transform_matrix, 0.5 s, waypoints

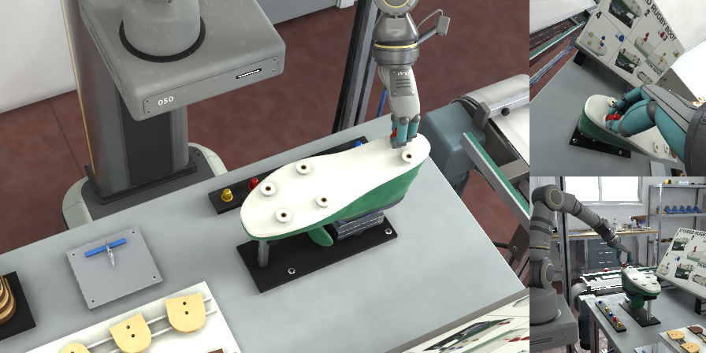R 478 212 204, -1 1 -100, 94 -33 -1, 8, tips 12 28 104, 20 48 105, 5 50 105. Base. Camera 1105 -370 1223, -51 29 -81, 44 90 5
matrix: 0.329 0.944 -0.008 0.478 0.944 -0.329 0.012 0.212 0.009 -0.011 -1.000 0.204; gripper: 0.008; thumb: 0.012 0.028 0.104; index: 0.020 0.048 0.105; middle: 0.005 0.050 0.105
base: 0.000 0.000 0.000

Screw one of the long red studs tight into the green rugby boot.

matrix: 0.994 0.110 0.001 0.479 0.110 -0.994 0.000 0.212 0.001 0.001 -1.000 0.204; gripper: 0.000; thumb: 0.014 0.041 0.100; index: 0.019 0.042 0.103; middle: 0.005 0.042 0.102
